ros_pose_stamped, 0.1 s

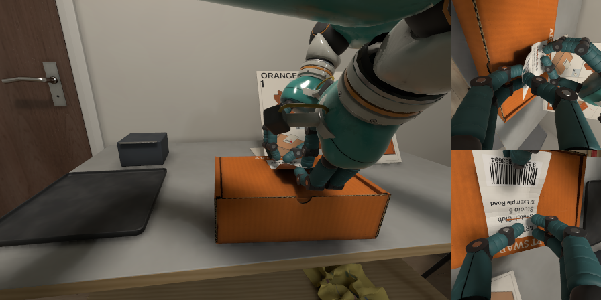R 558 -34 99, -31 31 -90, -20 90 38, 10, tips 0 -11 143, 12 16 147, -12 16 147. L 476 -60 116, 71 9 -70, 70 7 71, 0, tips 0 4 144, 12 -10 147, -12 -9 148. Base. Head 10 19. Camera 194 16 228, 93 16 -32, 17 -99 0
right_pose: {position: {x: 0.5578, y: -0.0336, z: 0.0987}, orientation: {x: 0.128, y: -0.966, z: -0.179, w: 0.134}}
right_gripper: {position: 0.0102}
right_thumb: {thumb_x: 0.0000, thumb_y: -0.0114, thumb_z: 0.1428}
right_index: {index_x: 0.0115, index_y: 0.0157, index_z: 0.1470}
right_middle: {middle_x: -0.0115, middle_y: 0.0162, middle_z: 0.1466}
left_pose: {position: {x: 0.4756, y: -0.0599, z: 0.1159}, orientation: {x: 0.614, y: 0.688, z: 0.293, w: 0.253}}
left_gripper: {position: 0.0000}
left_thumb: {thumb_x: 0.0000, thumb_y: 0.0037, thumb_z: 0.1437}
left_index: {index_x: 0.0115, index_y: -0.0102, index_z: 0.1467}
left_middle: {middle_x: -0.0115, middle_y: -0.0089, middle_z: 0.1479}
base: {forward: 0.0000, left: 0.0000, turn_left: 0.000}
head: {pan: 0.172, tilt: 0.330}

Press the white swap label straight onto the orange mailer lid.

right_pose: {position: {x: 0.5570, y: -0.0318, z: 0.0924}, orientation: {x: 0.128, y: -0.966, z: -0.180, w: 0.136}}
right_gripper: {position: 0.0203}
right_thumb: {thumb_x: 0.0000, thumb_y: -0.0219, thumb_z: 0.1472}
right_index: {index_x: 0.0115, index_y: 0.0159, index_z: 0.1469}
right_middle: {middle_x: -0.0115, middle_y: 0.0161, middle_z: 0.1467}
left_pose: {position: {x: 0.4761, y: -0.0598, z: 0.1164}, orientation: {x: 0.614, y: 0.688, z: 0.292, w: 0.253}}
left_thumb: {thumb_x: 0.0000, thumb_y: 0.0017, thumb_z: 0.1424}
left_index: {index_x: 0.0115, index_y: -0.0067, index_z: 0.1457}
left_middle: {middle_x: -0.0115, middle_y: -0.0058, middle_z: 0.1464}
base: {forward: 0.0000, left: 0.0001, turn_left: 0.000}
